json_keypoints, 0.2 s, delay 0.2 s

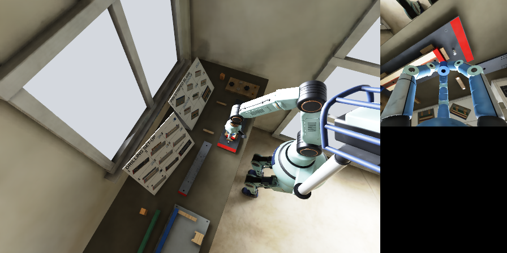R 373 48 96, 0 -1 -100, 85 52 -1, 18, tips 0 -17 146, 15 8 146, -14 8 146. Base. Camera 343 646 1238, 23 -42 -88, -90 -43 -3
{"arm": {"points": [373.4, 49.1, 215.9, 357.1, 37.9, 96.0, 389.2, 57.6, 95.7], "thumb": [0.0, -17.1, 146.1], "index": [14.9, 8.5, 146.0], "middle": [-14.3, 8.0, 146.2]}, "base": [0.0, 0.0, 0.000]}

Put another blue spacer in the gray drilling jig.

{"arm": {"points": [369.3, 79.3, 206.4, 358.3, 72.7, 86.6, 378.0, 84.2, 86.3], "thumb": [0.0, -7.3, 141.5], "index": [4.1, 1.5, 140.1], "middle": [-2.6, 1.1, 139.8]}, "base": [0.0, 0.1, 0.000]}
